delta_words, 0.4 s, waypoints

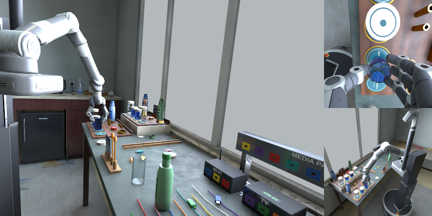R -446 328 1327, 5 100 3, 88 -6 47, 46, tips 0 -33 176, 30 26 176, 0 37 179, -30 26 177. Base. Camera 421, 1 15 99, 100 -8 0

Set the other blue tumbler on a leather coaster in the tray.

R down 1 tipaway 0 close 15t500504499i500500500m500493499r500500500 B500500500
